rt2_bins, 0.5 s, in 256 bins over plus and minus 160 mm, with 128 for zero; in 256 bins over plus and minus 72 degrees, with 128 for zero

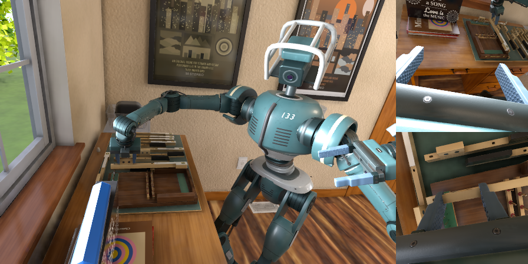R 536 -366 111, -20 -37 -91, -88 47 0, 51. L 299 291 357, 59 -70 -41, -74 -67 9, 110. Base. Camera 919 441 631, -64 -67 -39, -75 65 11

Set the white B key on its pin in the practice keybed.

0 127 129 108 128 128 128 163 128 128 128 128 128 128 0 128 128 128
